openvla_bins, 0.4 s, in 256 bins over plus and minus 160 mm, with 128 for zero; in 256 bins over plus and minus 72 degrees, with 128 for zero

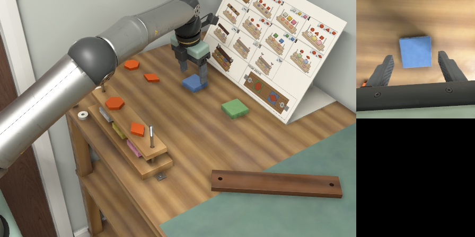R 45 -132 1381, 12 68 72, 67 48 -56, 72. Camera 1662, 0 -76 -65

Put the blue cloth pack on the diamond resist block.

130 132 133 128 129 128 167
